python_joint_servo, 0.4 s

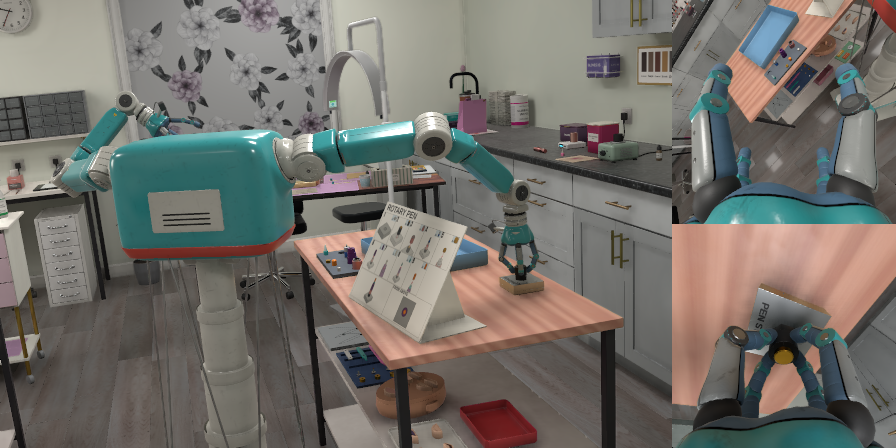R joints 31 99 -91 61 -43 45 -141, 200 -794 55, 1 -6 -100, 4 -100 6, 24, tips 0 -19 121, 18 0 122, 0 18 122, -19 0 122. L joints 50 63 -5 113 -62 89 -101, 388 223 433, 9 -76 -64, -96 -23 14, 126, tips 0 73 123, 73 0 123, 0 -73 123, -73 0 123. Torso joints 532. Base. Camera -1762 -783 658, 95 24 -22, 22 -97 -9
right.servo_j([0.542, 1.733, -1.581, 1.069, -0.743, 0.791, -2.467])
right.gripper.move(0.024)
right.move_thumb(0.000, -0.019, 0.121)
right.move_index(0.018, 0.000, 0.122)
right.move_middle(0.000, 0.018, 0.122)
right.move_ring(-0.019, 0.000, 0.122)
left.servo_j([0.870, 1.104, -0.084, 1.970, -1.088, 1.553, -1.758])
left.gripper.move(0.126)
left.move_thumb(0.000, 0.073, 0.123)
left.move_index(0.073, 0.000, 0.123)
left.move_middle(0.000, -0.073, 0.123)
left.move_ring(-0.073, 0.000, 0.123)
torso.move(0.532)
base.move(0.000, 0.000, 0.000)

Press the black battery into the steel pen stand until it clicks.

right.servo_j([0.545, 1.732, -1.590, 1.089, -0.773, 0.757, -2.436])
right.gripper.move(0.009)
right.move_thumb(0.000, 0.008, 0.104)
right.move_index(-0.021, 0.001, 0.090)
right.move_middle(-0.001, -0.022, 0.087)
right.move_ring(0.020, 0.001, 0.088)
left.servo_j([0.872, 1.104, -0.086, 1.970, -1.089, 1.553, -1.757])
